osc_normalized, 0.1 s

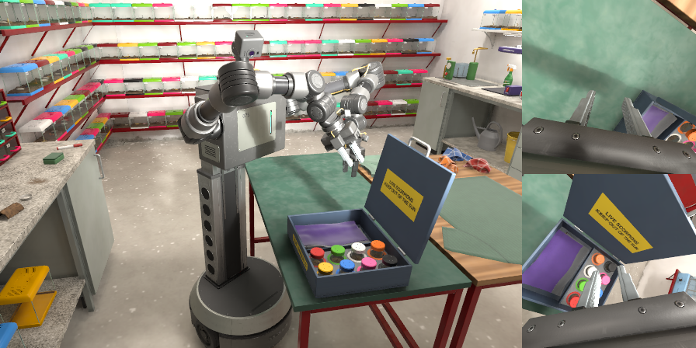R 586 1 362, 46 33 -82, 82 18 54, 29. L 422 262 186, 1 0 -100, 94 -34 0, 46. Base. Camera 1116 -956 799, -64 64 -42, 71 71 0

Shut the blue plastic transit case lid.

[0.056, 0.058, 0.046, 0.012, -0.058, 0.078, 0.47, -0.010, 0.024, -0.008, -0.003, -0.003, 0.016, 0.16, 0.000, 0.000, 0.000]
